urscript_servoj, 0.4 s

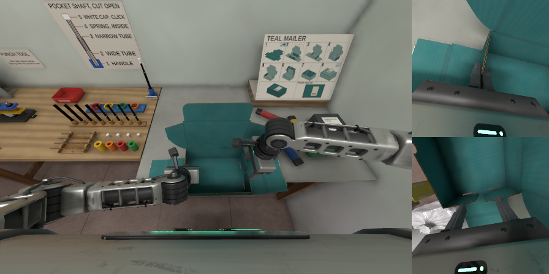R joints 57 52 -88 124 60 -77 -18, 312 -163 848, 0 7 -100, 100 2 0, 67. L joints 27 32 -85 120 -8 -87 87, 331 80 799, 61 1 -79, 2 -100 0, 3. Torso joints 463. Base. Head 0 55. Camera 112 0 1325, 57 0 -82, 0 -100 0
servoj([0.9946, 0.9107, -1.5434, 2.1629, 1.0556, -1.3514, -0.3091]) # right
rq_move(100) # right
servoj([0.4687, 0.5612, -1.4877, 2.0862, -0.1470, -1.5236, 1.5230]) # left
rq_move(249) # left
set_torso([0.463])
set_base([0.000, 0.000, 0.0000])
set_head([-0.0013, 0.9599])

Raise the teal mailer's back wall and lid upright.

servoj([0.9835, 0.9046, -1.5508, 2.1517, 1.0412, -1.3409, -0.3089]) # right
rq_move(114) # right
servoj([0.4516, 0.5593, -1.5101, 2.0725, -0.2217, -1.5134, 1.5483]) # left
rq_move(247) # left
set_head([-0.0032, 0.9581])
